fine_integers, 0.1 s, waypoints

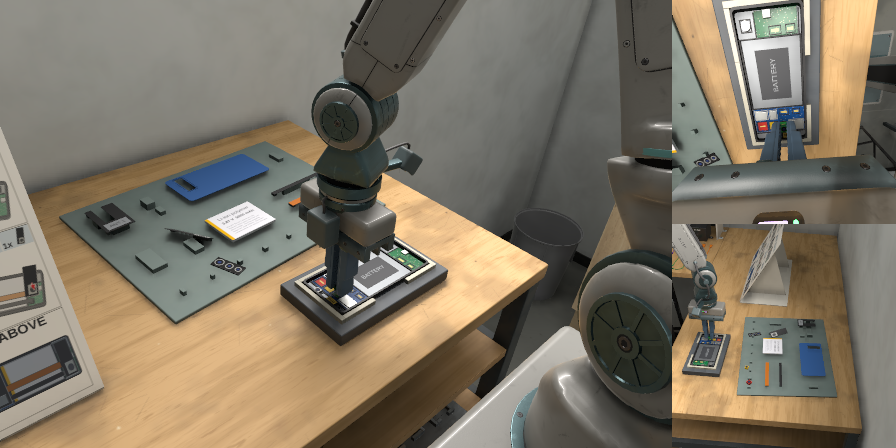R 392 5 44, 0 -1 -100, -100 0 0, 8. Camera 33 378 479, 59 -58 -56, -67 -74 7
39200,457,4405,22173,-22223,99,769

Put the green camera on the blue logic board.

39310,441,4027,22271,-22125,101,485
